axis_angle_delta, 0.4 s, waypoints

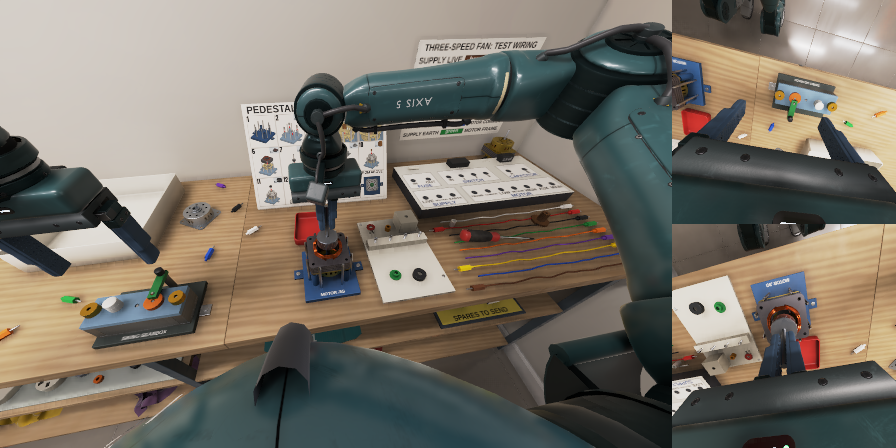R 416 -47 169, 0 0 -100, -1 100 0, 8. L 335 261 230, 0 -1 -100, 0 100 -1, 102. Base. Head -10 45. Camera 110 -13 472, 70 -12 -71, -17 -99 0

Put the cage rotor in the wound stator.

right position: 0.1 0.0 -0.4; gripper: 0.5
left position: 0.0 0.0 0.0
base: 0.0 0.0 0.0
head: 0.1 0.0
